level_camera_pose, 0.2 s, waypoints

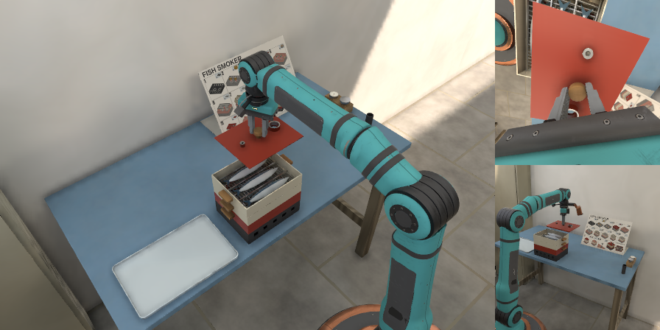R 5 859 987, 0 100 1, -91 0 41, 31. Base. Camera 1933, -2 72 70, 100 3 0
R501715497500600501409500541031 B500500500

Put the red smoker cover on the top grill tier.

R500718479500600501409500541000
